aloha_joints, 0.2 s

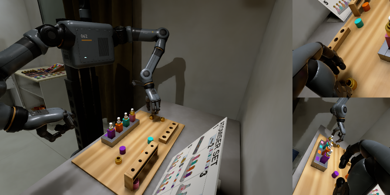R joints 8 60 3 91 117 -92 -79, 470 -355 181, 1 34 -94, 4 94 34, 9, tips 18 28 107, 25 64 109, 6 44 75, -13 40 67. L joints 78 67 -125 124 1 -43 111, 461 131 68, 0 0 -100, -96 29 0, 37, tips 17 -20 124, 26 -74 125, 6 -74 125, -13 -41 66. Torso joints 706. Camera 925 -482 493, -58 70 -40, 76 65 4
[1.364, 1.161, -2.182, 2.168, 0.025, -0.752, 1.930, 0.39, 0.017, -0.020, 0.124, 0.026, -0.074, 0.125, 0.006, -0.074, 0.125, -0.013, -0.041, 0.066, 0.138, 1.044, 0.049, 1.590, 2.036, -1.610, -1.378, 0.09, 0.018, 0.028, 0.107, 0.025, 0.064, 0.109, 0.006, 0.044, 0.075, -0.013, 0.040, 0.067, 0.706]

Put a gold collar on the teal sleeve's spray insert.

[1.343, 1.130, -2.177, 2.160, 0.034, -0.835, 2.008, 0.39, 0.017, -0.020, 0.124, 0.026, -0.073, 0.125, 0.006, -0.074, 0.125, -0.013, -0.041, 0.065, 0.137, 1.046, 0.052, 1.595, 2.039, -1.611, -1.373, 0.09, 0.018, 0.028, 0.107, 0.025, 0.063, 0.109, 0.006, 0.044, 0.074, -0.013, 0.040, 0.066, 0.704]
